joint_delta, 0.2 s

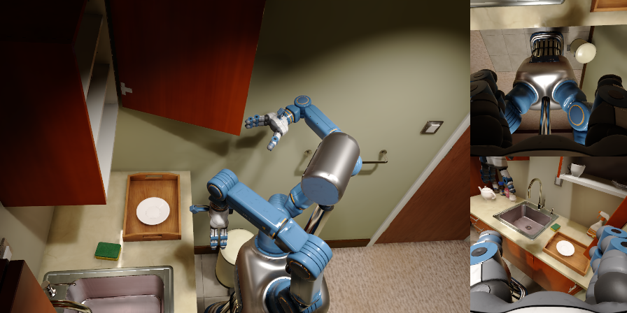R joints 29 -42 -44 108 41 99 -14, 102 -392 511, 85 47 -23, 50 -86 9, 113, tips 0 -69 117, 15 66 118, -15 67 118. L joints -65 16 -20 87 -9 93 136, 308 -34 451, 0 0 -100, 0 -100 0, 115, tips 0 72 116, 15 -71 117, -15 -71 117. Torso joints 267. Camera 472 614 1532, -18 -65 -74, -98 14 13

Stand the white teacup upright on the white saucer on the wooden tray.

R483461524596516451423502t500497499i500504500m500504500
